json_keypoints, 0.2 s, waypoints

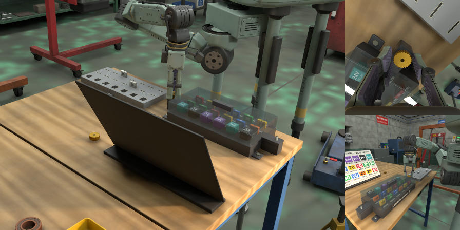R 475 119 929, 1 -1 -100, -53 -85 0, 36. Base. Camera 1104 1175 1487, -45 -76 -47, -87 49 5
{"arm": {"points": [474.3, 119.5, 1049.2, 489.8, 142.5, 929.2, 460.4, 95.0, 929.2]}, "base": [0.0, 0.0, 0.000]}

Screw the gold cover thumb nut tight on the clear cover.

{"arm": {"points": [474.4, 120.2, 1048.9, 477.0, 146.7, 928.6, 473.2, 90.9, 929.2]}, "base": [-0.1, -0.1, 0.000]}
